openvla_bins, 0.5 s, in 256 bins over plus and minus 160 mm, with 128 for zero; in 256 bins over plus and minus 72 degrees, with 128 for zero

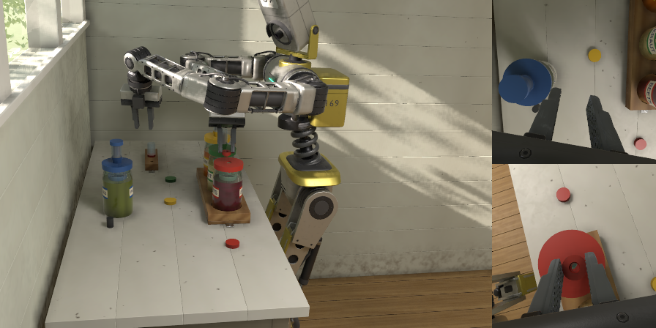R -60 -46 1651, 0 99 -16, -99 -2 -10, 27. L -305 -119 1606, -3 82 58, 100 7 -4, 31. Base. Camera 750, 5 -94 -34

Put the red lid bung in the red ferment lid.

133 134 126 128 126 127 0 128 128 128 128 128 128 72 128 128 128
